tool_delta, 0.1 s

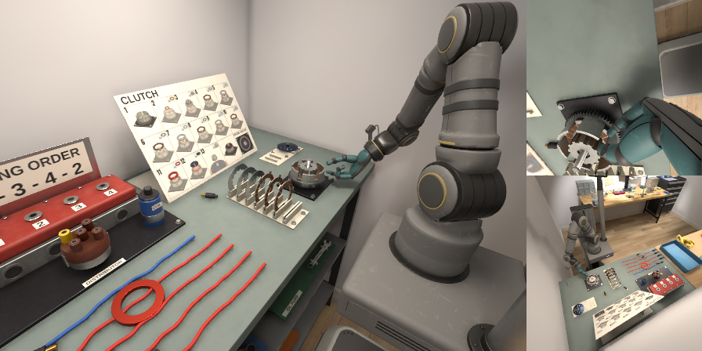R 214 390 714, -99 11 9, 10 99 -11, 6, tips 13 26 105, 13 52 106, 5 36 63. Base. Camera 452, 2 51 86, 100 -3 0

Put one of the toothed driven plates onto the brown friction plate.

R499489494498495494501t500500499i500500500m500500500
